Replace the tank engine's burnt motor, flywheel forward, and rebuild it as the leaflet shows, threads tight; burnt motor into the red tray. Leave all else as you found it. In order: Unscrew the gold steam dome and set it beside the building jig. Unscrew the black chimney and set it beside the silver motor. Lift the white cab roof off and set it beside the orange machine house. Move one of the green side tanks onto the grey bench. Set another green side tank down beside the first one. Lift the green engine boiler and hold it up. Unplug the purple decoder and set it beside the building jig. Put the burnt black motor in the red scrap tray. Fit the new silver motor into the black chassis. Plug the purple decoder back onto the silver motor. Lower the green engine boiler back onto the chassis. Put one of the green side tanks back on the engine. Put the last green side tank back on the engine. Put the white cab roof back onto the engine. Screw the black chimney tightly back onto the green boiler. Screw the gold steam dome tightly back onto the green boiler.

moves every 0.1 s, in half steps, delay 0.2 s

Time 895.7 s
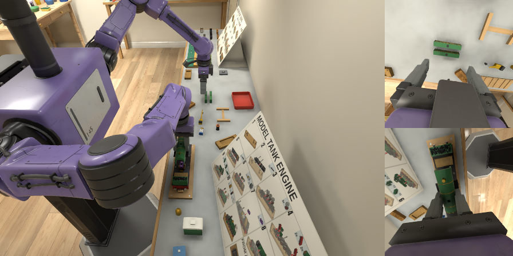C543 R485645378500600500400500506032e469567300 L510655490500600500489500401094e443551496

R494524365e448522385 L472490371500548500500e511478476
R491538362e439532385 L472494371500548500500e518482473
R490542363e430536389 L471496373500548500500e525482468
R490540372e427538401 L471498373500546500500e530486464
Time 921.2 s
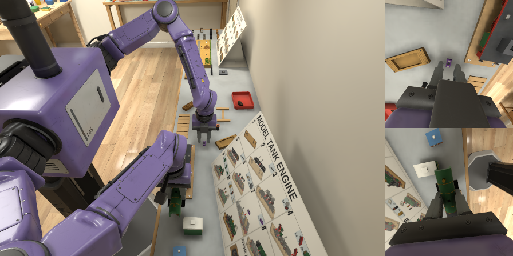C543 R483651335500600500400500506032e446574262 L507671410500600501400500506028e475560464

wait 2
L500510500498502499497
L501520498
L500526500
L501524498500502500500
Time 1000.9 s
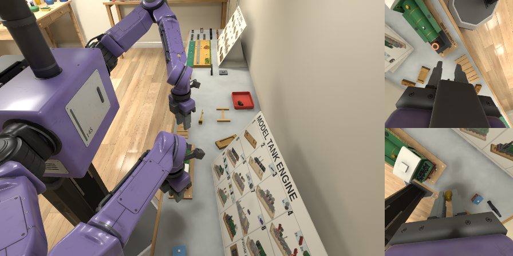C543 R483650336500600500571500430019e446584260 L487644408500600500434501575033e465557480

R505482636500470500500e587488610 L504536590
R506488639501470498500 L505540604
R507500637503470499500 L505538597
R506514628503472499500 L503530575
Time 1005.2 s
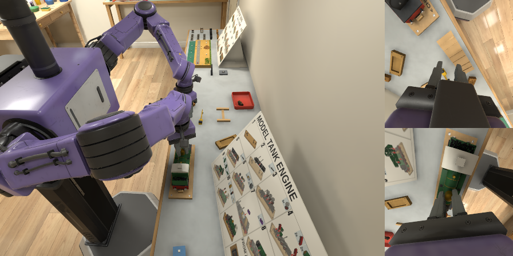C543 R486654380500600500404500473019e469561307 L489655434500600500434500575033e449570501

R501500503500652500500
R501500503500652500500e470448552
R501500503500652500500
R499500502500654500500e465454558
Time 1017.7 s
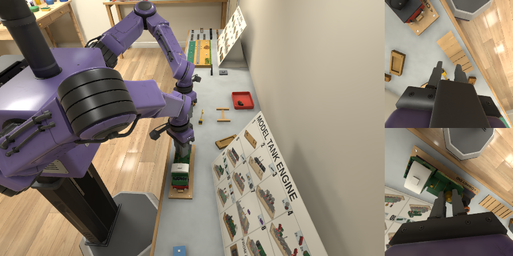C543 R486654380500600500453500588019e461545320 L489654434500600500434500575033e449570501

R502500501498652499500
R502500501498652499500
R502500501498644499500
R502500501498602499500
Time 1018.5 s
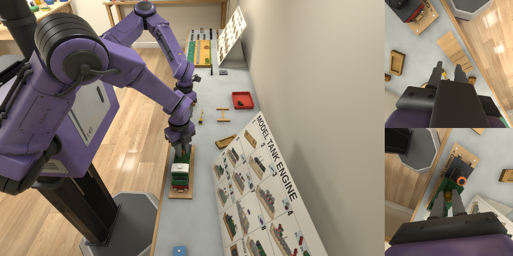C543 R486654380500600500582500557019e450537337 L489654434500600500434500575033e449570501

hold
R500500500500482500514
R500500500500448500510
R500500500500410500500
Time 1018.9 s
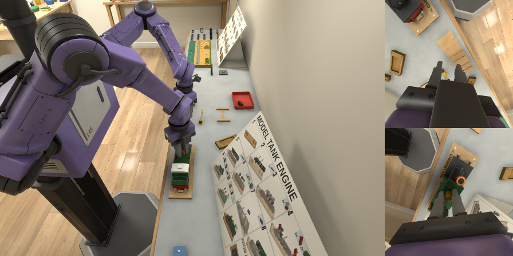C543 R486654380500600499582500557023e450537337 L489654434500600500434500575033e449570501

R500500500500378500500e536522445
R501500498500360500500
R501500498502352501500
R501500498500350500500e543542432
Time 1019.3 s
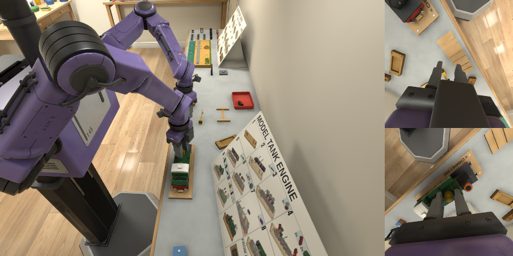C543 R486654380500600499542501591029e454538332 L489655434500600500434500575033e449570501

R500500500500348500500
R500500500500348500500
R500500500500348500500e534556444
R500500500500350500500
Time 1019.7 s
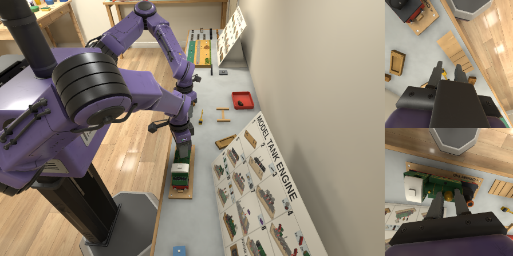C543 R486654380500600500456500590029e461545321 L489654434500600500434500575033e449570501

R500500500500350500500e529560452
R501500498500348500500
R500500500500348500500e523560460
R500500500500348500500
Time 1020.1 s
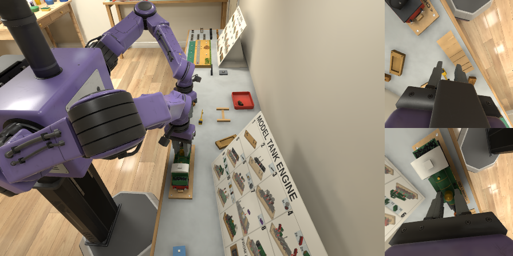C543 R486654380500600500402500522029e466554311 L489654434500600500434500575033e449570501

R500500500500348500500e516560468
R500500500500348500500
R500502500500348500500e512560475
R500500500500348500500
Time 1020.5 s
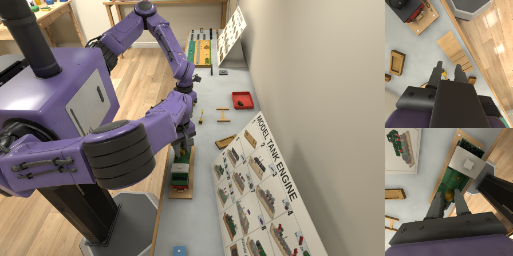C543 R486654380500600500422500437029e470564305 L489655434500600500434500575033e449570501

R500500500500348500500e507556479
R500500500500348500500
R498500499500348500500e505556487
R500500500500348500500
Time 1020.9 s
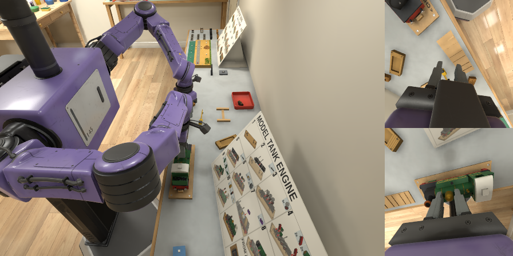C543 R486654380500600500501500400029e472574301 L489655434500600500434500575033e449570501

R500500500500350500500e502556485
R500502500502376501500
R500500500502424501500
R500500500500466500500
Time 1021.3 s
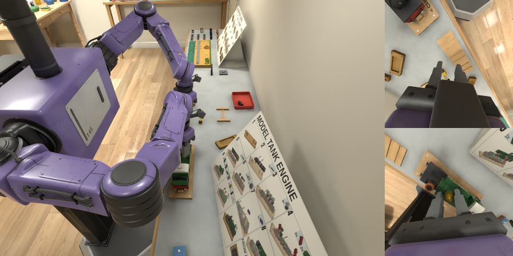C543 R486654380500600499578500437029e472583299 L489654434500600500434500575033e449570501

hold
hold
hold
R500500500500536500471
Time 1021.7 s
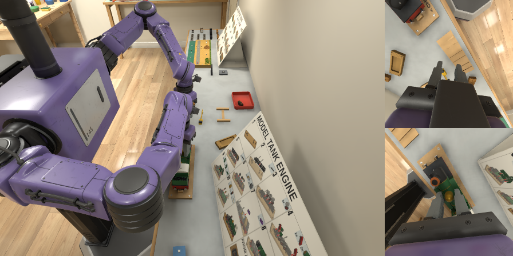C543 R486654380500600500591500458029e472586298 L489655434500600500434500575033e449570501

R500500500500572500500e500476504
R500500500500612500500
R498500499500632500500e499458511
R498500499500646500500
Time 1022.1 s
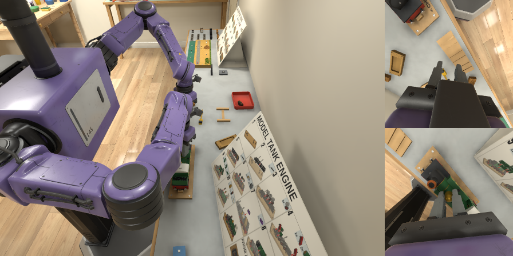C543 R486654380500600500578500437019e472584299 L489655434500600500434500575033e449570501

R498500499500650500500e496452511
R497500501500652500500
R497500501498652499500e494450519
R497500501498652499500
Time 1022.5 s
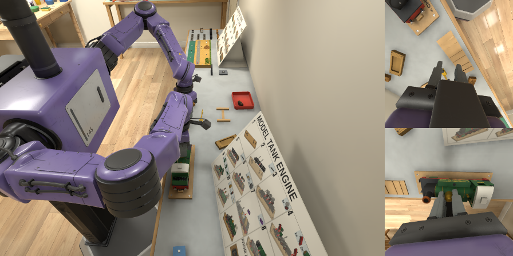C543 R486654380500600500504500400019e472576300 L489655434500600500434500575033e449570501

R499500502500652500500e491448525
R499500502500652500500
R499500502500652500500e487446532
R499500502500652500500
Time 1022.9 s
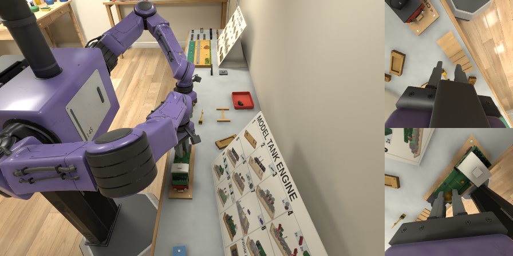C543 R486654380500600500425500434019e470567304 L489654434500600500434500575033e449570501

R499500502500652500500e481446537
R499500502500652500500
R501500503500652500500e474446545
R501500503500652500500
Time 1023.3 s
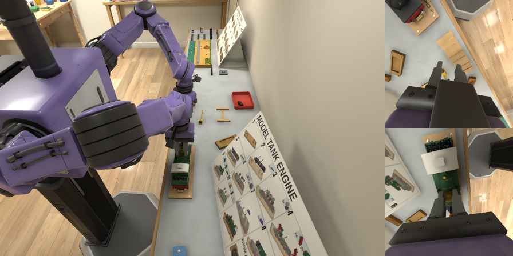C543 R486654379500600500402500518019e468557309 L489655434500600500434500575033e449570501

R501500503500652500500e469448554
R501500503498652499500
R501500503498652499500e464452560
R502500501498652499500
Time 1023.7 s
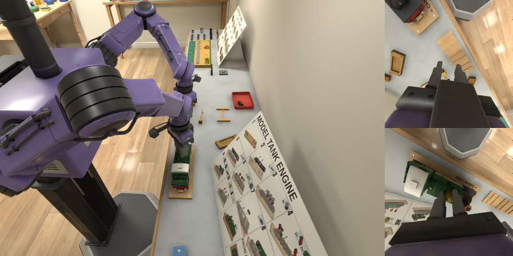C543 R485654380500600500453500588019e463548317 L489654434500600500434500575033e449570501

R502500501499652497500
R502500501499652497500e455466567
R502500501499644497500
R502500501500602500500
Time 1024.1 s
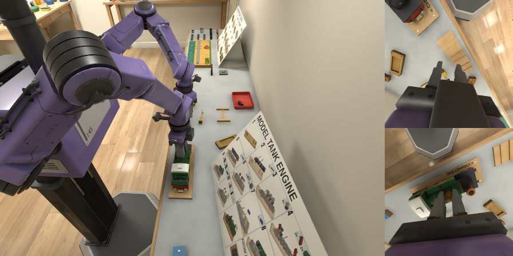C543 R485654380500600500539500592019e456540328 L489654434500600500434500575033e449570501

R502500501500554500500
hold
hold
hold
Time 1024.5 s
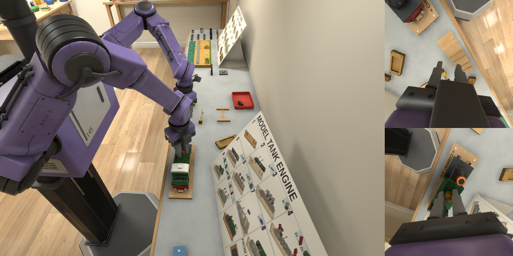C543 R486654380500600500582500557019e451537336 L489654434500600500434500575033e449570501

R500500500500466500514
R500500500500428500510
R500500500500388500500e533520450
R501500498500366500500
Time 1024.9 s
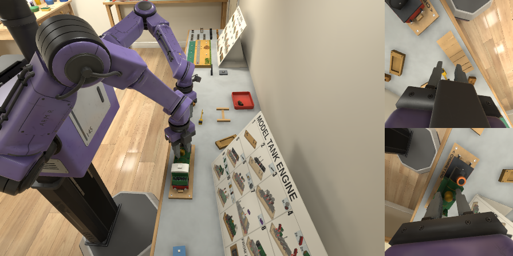C543 R486654380500600500577500563033e451537336 L489654434500600500434500575033e449570501

R501500498500354500500
R501500498500350500500e542540434
R500500500500348500500
R500500500500348500500e541552436
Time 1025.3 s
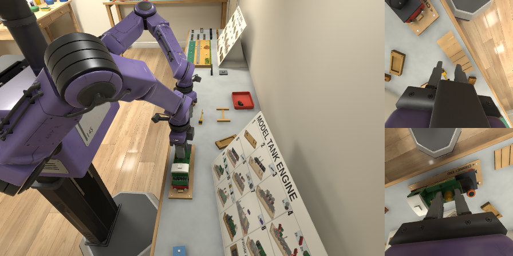C543 R486654380500600500499500600029e459543324 L489654434500600500434500575033e449570501

R500500500500348500500
R500500500500350500500e533558445
R500500500500350500500
R500500500500350500500
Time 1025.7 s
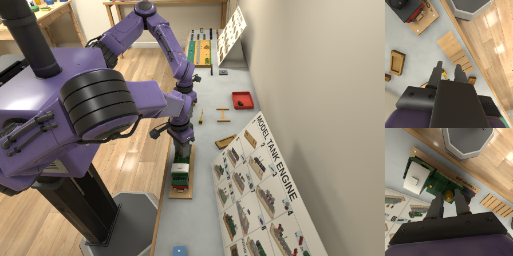C543 R486654380500600500429500570029e464549316 L489654434500600500434500575033e449570501

R500500500500348500500e521558459
R500500500500348500500
R501502498500348500500e518562464
R501502498500348500500
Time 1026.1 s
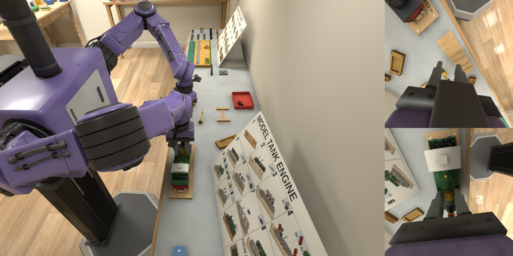C543 R486654380500600500401500488029e468559309 L489655434500600500434500575033e449570501

R498502499500348500500e512556475
R500500500500348500500e509556475
R500500500500348500500
R500500500500348500500e506556481
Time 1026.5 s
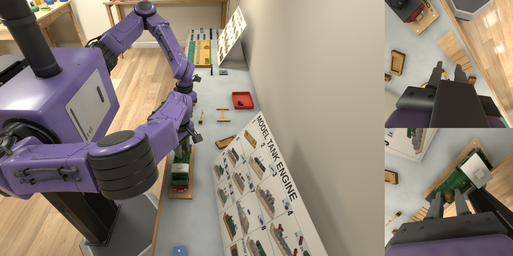C543 R486654380500600500447500415029e471568303 L489655434500600500434500575033e449570501

R500500500500348500500
R498500499500348500500e503554486
R500500500500348500500
R500500500500356500500e501552487
